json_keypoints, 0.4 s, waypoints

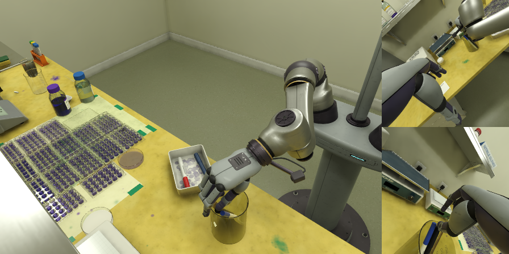R 800 -47 148, 40 -23 -89, 87 -22 45, 8, tips 17 30 136, 24 73 138, 5 36 98, -11 31 88. L 478 243 232, 0 0 -100, -99 16 0, 106, tips 17 12 136, 28 -115 137, 6 -116 138, -18 -116 134. Camera 1082 232 723, -50 -58 -64, -71 70 -8
{"right": {"points": [751.8, -20.1, 255.0, 787.8, -44.3, 142.2, 812.1, -50.4, 154.8], "thumb": [16.7, 29.9, 136.4], "index": [24.4, 72.7, 137.9], "middle": [5.5, 36.2, 98.3], "ring": [-10.9, 30.9, 88.1]}, "left": {"points": [478.2, 243.3, 351.8, 416.1, 253.1, 231.8, 540.2, 233.6, 231.8], "thumb": [16.5, 12.1, 135.8], "index": [28.4, -114.9, 137.3], "middle": [5.5, -115.6, 137.8], "ring": [-17.6, -116.1, 133.8]}}

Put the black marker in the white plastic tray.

{"right": {"points": [748.2, -22.7, 256.5, 782.8, -44.6, 142.7, 808.9, -51.3, 155.8], "thumb": [16.7, 27.9, 137.3], "index": [23.9, 72.5, 137.8], "middle": [5.5, 36.2, 98.4], "ring": [-10.9, 30.6, 87.7]}}
